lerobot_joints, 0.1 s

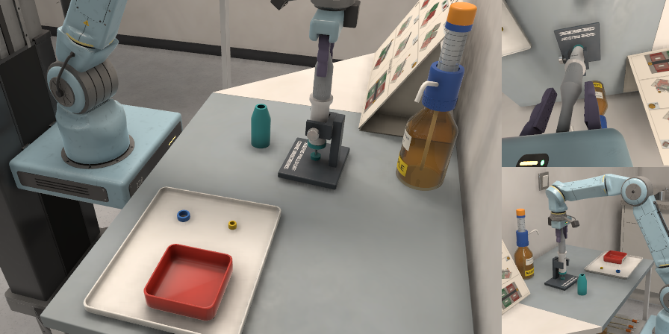R joints 13 23 15 81 -34 91 -24, 576 -27 215, 0 -1 -100, 1 100 -1, 45. Torso joints 377. Camera 664 -800 544, -22 78 -59, 96 28 0
{"j1.pos": 13.0, "j2.pos": 23.3, "j3.pos": 15.2, "j4.pos": 81.1, "j5.pos": -33.8, "j6.pos": 90.9, "j7.pos": -24.1, "grip.pos": 63, "t1.pos": 376.8}

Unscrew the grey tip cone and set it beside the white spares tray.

{"j1.pos": 9.2, "j2.pos": 24.3, "j3.pos": 9.5, "j4.pos": 79.0, "j5.pos": -31.9, "j6.pos": 91.5, "j7.pos": 0.1, "grip.pos": 63, "t1.pos": 376.8}
